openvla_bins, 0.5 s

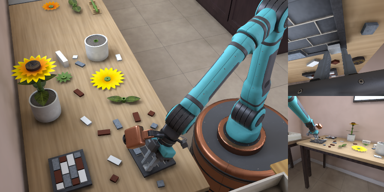R 12 254 1147, -50 77 38, 45 61 -65, 24. Camera 1017, 0 -72 -69

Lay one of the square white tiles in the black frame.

128 131 130 128 128 128 51
